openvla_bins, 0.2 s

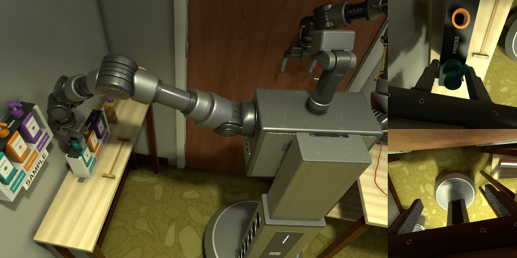R 446 -263 1301, -3 64 77, 100 4 1, 110. L -451 56 1149, -3 64 77, 97 22 -14, 48. Base. Camera 1107, 3 -64 -77

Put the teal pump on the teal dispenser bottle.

128 128 128 128 128 128 255 128 128 128 128 128 128 157 128 128 128
